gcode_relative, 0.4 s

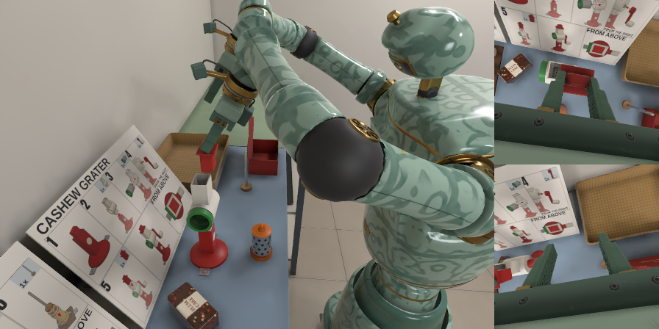R 596 -93 1175, 53 2 -85, 2 -100 -1, 60. L 562 104 1136, 51 1 -86, 0 -100 -1, 31. Base. Camera 412 663 1436, 10 -84 -53, -99 -12 -1

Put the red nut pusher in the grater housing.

T2 G91 G1 X11.0 Y23.5 Z-11.5 A0.5 B0.3 C0.5 S20.9
